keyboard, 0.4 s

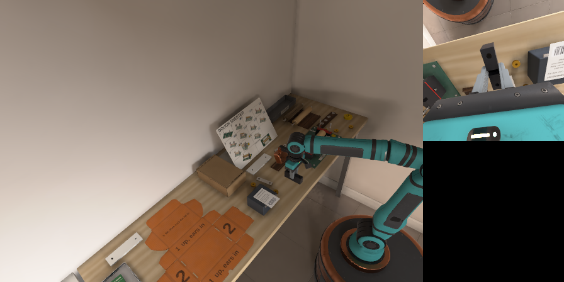R 293 1141 1004, 0 100 0, -70 0 -72, 24. Base. Camera 1269, -8 64 76, 99 13 0

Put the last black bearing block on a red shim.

> d54 r24 w79 x7
